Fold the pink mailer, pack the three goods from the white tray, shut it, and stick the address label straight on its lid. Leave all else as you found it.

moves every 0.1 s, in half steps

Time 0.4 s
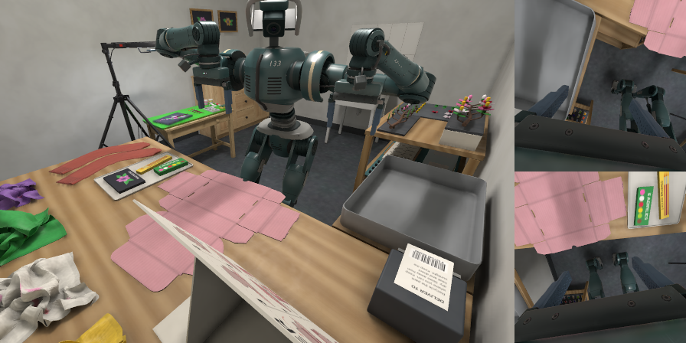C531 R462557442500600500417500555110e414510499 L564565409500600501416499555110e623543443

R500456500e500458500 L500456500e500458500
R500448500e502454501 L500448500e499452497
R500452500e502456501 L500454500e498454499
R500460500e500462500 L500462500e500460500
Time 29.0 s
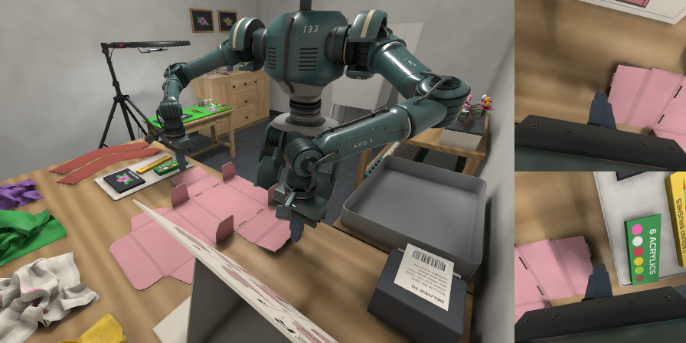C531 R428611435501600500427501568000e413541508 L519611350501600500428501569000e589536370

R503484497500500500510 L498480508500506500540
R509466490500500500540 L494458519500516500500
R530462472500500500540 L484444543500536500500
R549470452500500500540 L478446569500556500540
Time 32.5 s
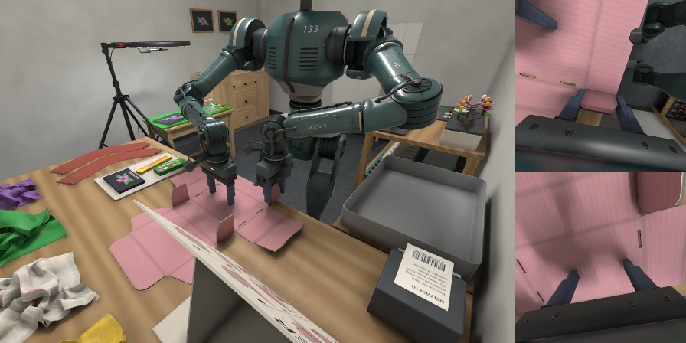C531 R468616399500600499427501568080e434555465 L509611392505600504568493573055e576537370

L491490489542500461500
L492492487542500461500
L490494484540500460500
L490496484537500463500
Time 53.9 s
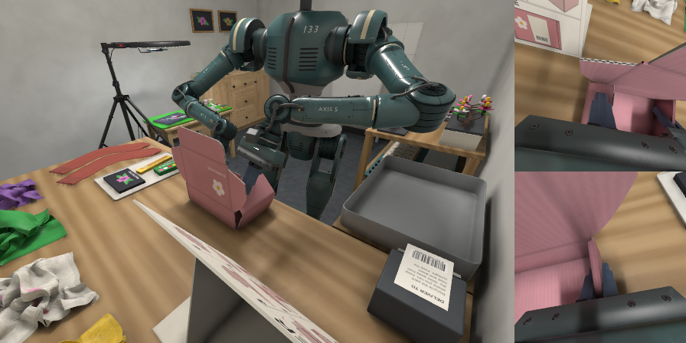C531 R448613404459578453425501567009e424558488 L486590370460585465427494568000e582540371

L489508513470498509528
L494516505482500505500
L492524504494500500527
L495532503501500498500
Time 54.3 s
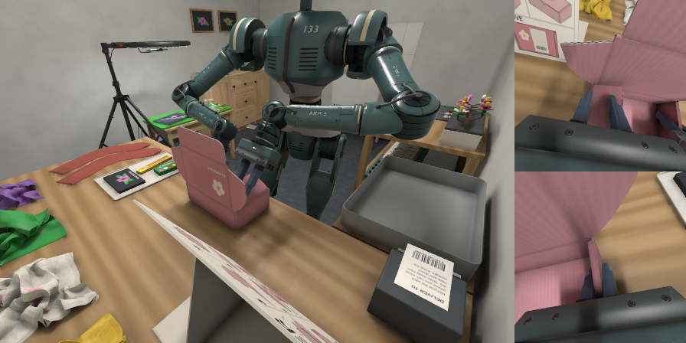C531 R448613404459578453425501567009e424558488 L484593372456576452427501568033e579544373

L498536499503500499522
L499542497e501510504
L502550494
L503552490
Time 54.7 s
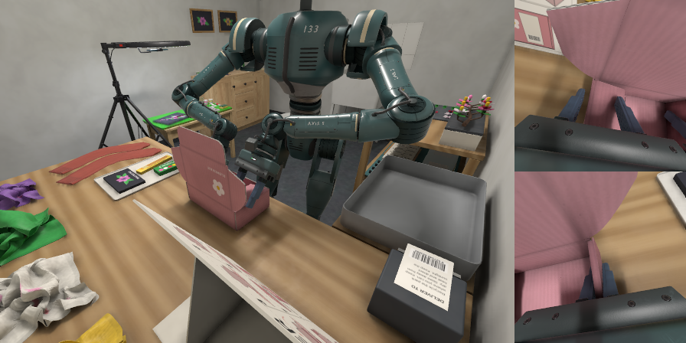C531 R448613404459578453425501567009e424558488 L484601372456576453427500568055e579547374

L502550488
L499544489
L499538491499500497489
L500524494
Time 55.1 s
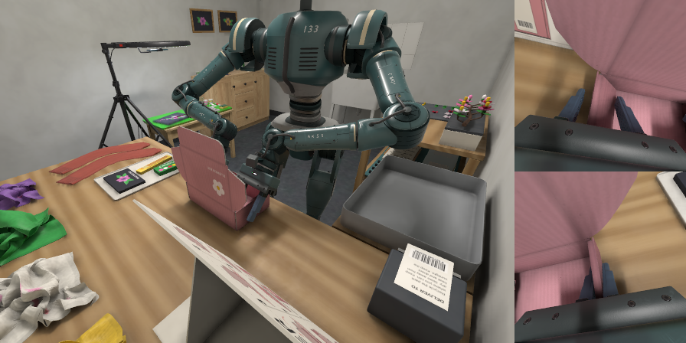C531 R448613404459578453425501567009e424558488 L484610370456577453427501568055e579551376

L501514496500500500476
L502508494
L502502494500500500480
L502500494
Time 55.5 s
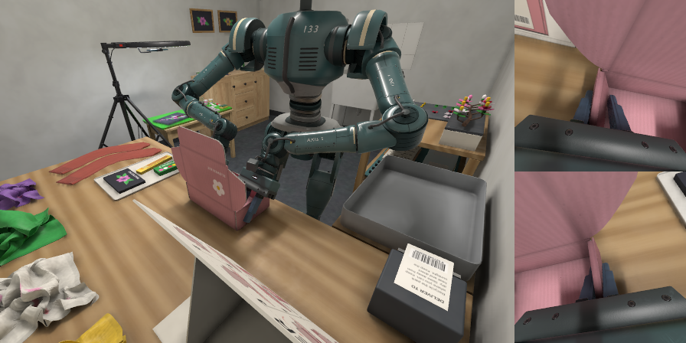C531 R448613404459578453425501566009e424558488 L484612370456576453427500569028e579552377

L504498493500500500490
L501502496499500497490
L499504497497500497490
L499504497
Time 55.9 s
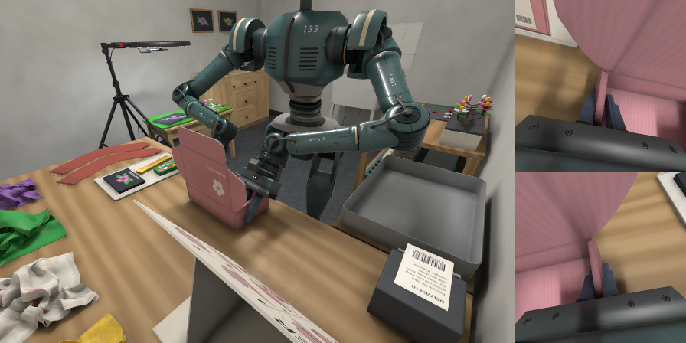C531 R448613404459578453425501567009e424558488 L485612369456577453427500568018e580552377

L498508499
L498516499497500497495
L501524498495500494500e485502501
L500532500495502490500
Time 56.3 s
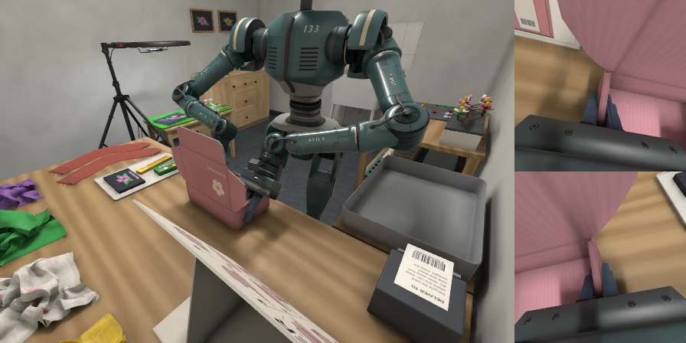C531 R448613404459578453426501567009e425558488 L485612369457576451426502568011e579551376

L501536498493502489503
L501540498495500490500
L501542498
hold
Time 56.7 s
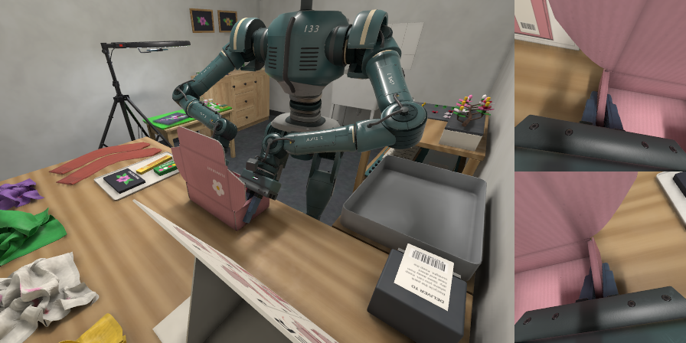C531 R448613404459578453426501567009e425558488 L485612369458576449428506569012e578551376

L501544498
hold
hold
L499536497
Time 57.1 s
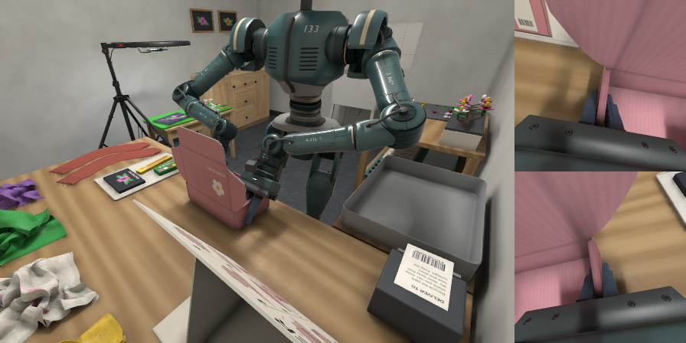C531 R448613404459578453426501567009e425558488 L486614369460578451428507569014e578551376

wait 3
L497536497
L497540497
hold
hold
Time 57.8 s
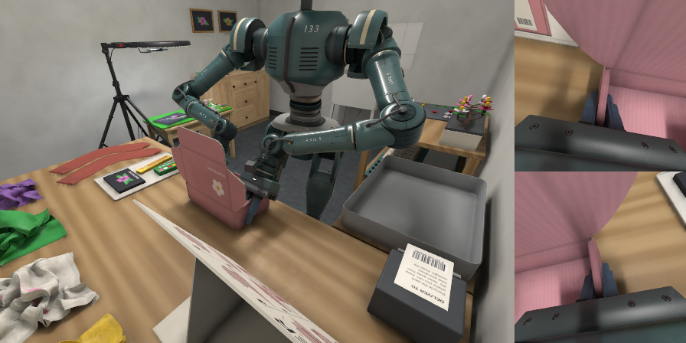C531 R448613404459578453426501567009e425558488 L486614369461578451428507569014e578551376

R497514497497500503513 L497540497493496502508
hold
hold
L497538495
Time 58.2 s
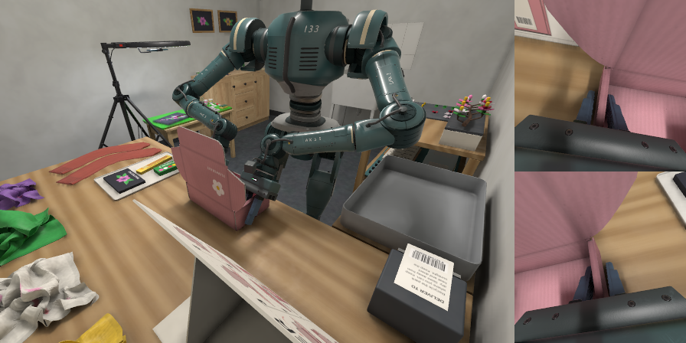C531 R448613404459578452425501567022e425558488 L486614369461579452428507569022e577551376

R496510499 L495526496496496507500
R496502499 L494506500500496513500
R499486502499502504508 L495482503500496513508
R503462505497502503500e490486499 L500462506497498510500
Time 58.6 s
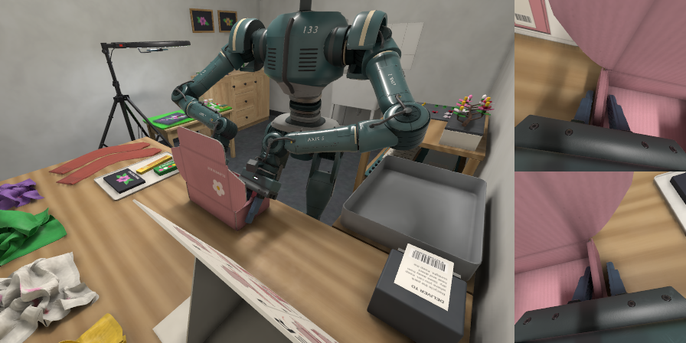C531 R448611405458578453426501567029e424558488 L485611370458578454427501569030e580551376

R505436516500498500540e482472505 L508434509497502503514
R502422534507492498540e474460517 L518412508499506496500
R482430555518486495540e462446540 L529410495506516481500
R456454578532476493532e455432570 L535422475511530464500
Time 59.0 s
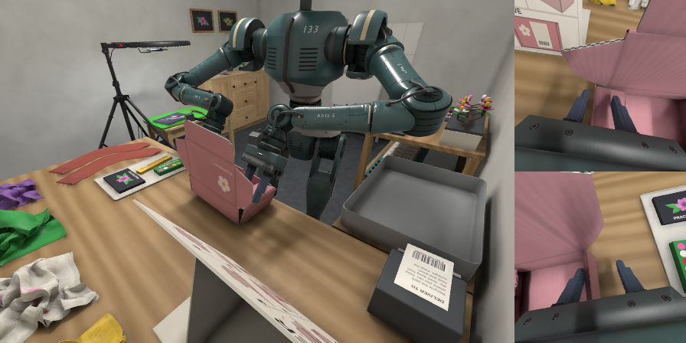C531 R446596414464583457421496561062e418549492 L490593369462583460434506575041e584541372

R437478581538464493540 L533432469515542459500
R422494561538454493532 L527442469515548465500
R412504533533446496500 L517454467512554481500
R403514509528438496500 L505468472508562501500
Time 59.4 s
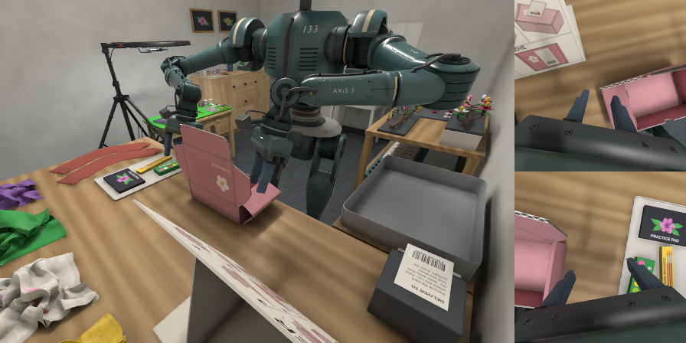C531 R428595425480593470404488525097e411535509 L496582363469593482469508595041e587527368

R398520499526434498500 L498476474508566513500
R397520495523432499500 L495478475508568515500
R397520495523430499500 L495478475508568515500
R397520495523430499500 L495480475508568515500
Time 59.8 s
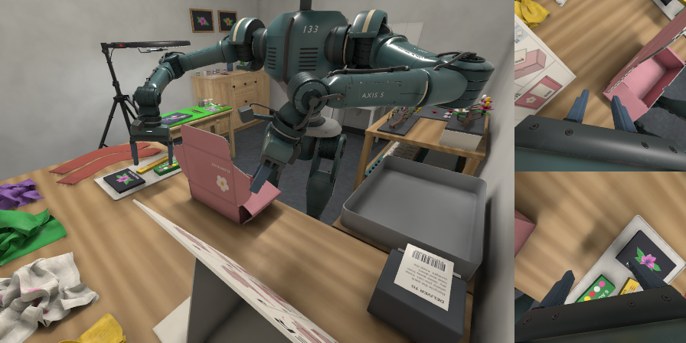C531 R405599424495598481404489473098e410531509 L495576357457590508519500598041e593526369

R397520493523432499500 L496480473508568515500
R396520492525432500500 L495480475507568517500
R409518496521440500500 L496482480506558514500e461504498
R435514498515456500500 L496488486503542509500e461494496
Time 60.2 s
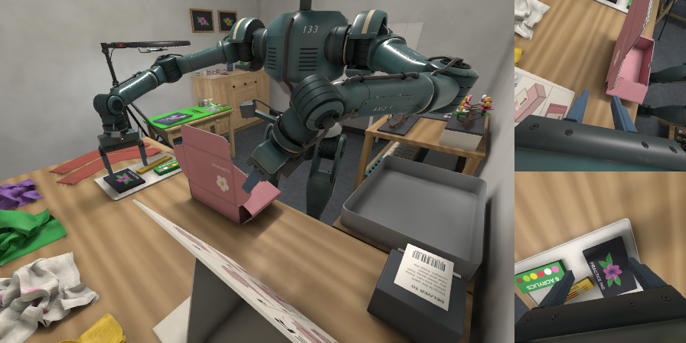C531 R385603422501600496427498432098e411532494 L494572352457584534561499580041e587528368

R460508500510472501500 L496492492502528507500e471498499
R479504500506484502500 L499496496501514504500
R492504499 L501500496500506500500
R497502501
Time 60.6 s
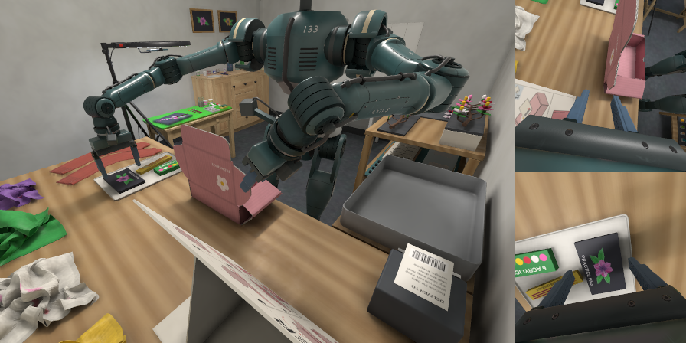C531 R381604422501600499435500424098e413533488 L494571351459582539569500573041e582528368

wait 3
L500500500
hold
R501500503 L501500503
hold
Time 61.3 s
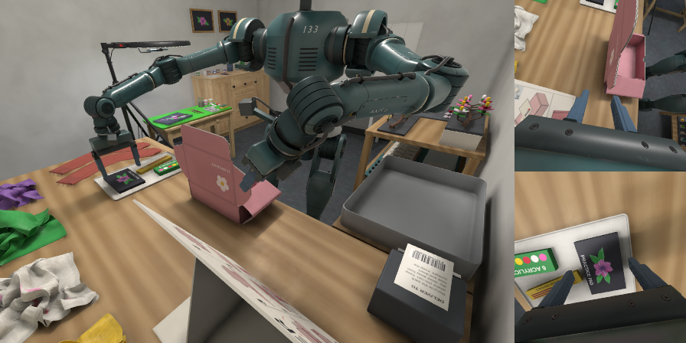C531 R381604422501600499434500425098e413533488 L494571352459582539568500573041e582528368

hold
L500500500
hold
R502500501500502500460 L500500500500498500516
R520496502496514501460 L505502506499488497500
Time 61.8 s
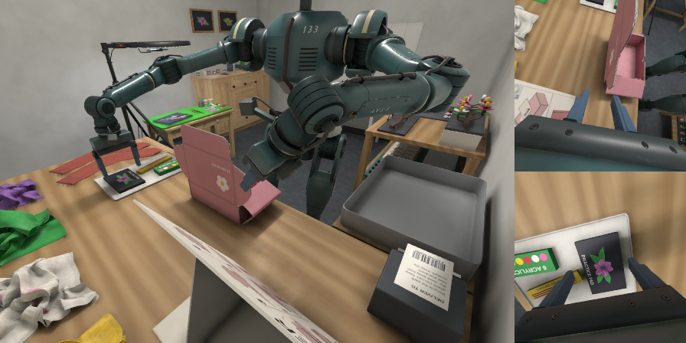C531 R381604422501600499434500425092e413533489 L494571352459582539568500573043e583528368

R544492506489528501460 L509506511495474494500
R573484508483544501460e486490569 L514510517490460491500
R593478511479558500462e489484580 L516514522489450488500
R601478513477564499500e494484578 L517514524490444486500
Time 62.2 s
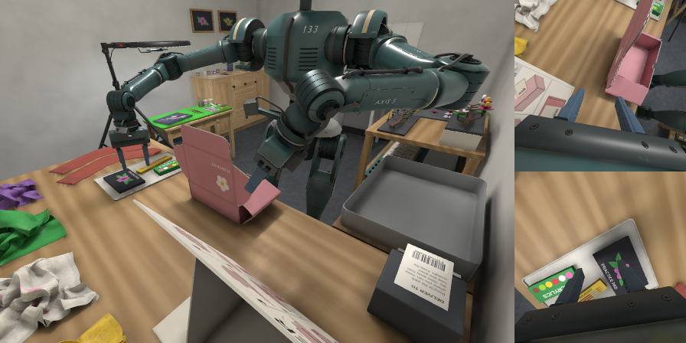C531 R393601424499599490417493444061e410530503 L496573354456587524550501587057e593526369

R603478512475566500500e499490563 L517514524490442486500
R604476510475566500500 L517514524490442486500
R604476510475566498500 L520514523490442484500
R601478511475566498500 L518514522490442484500
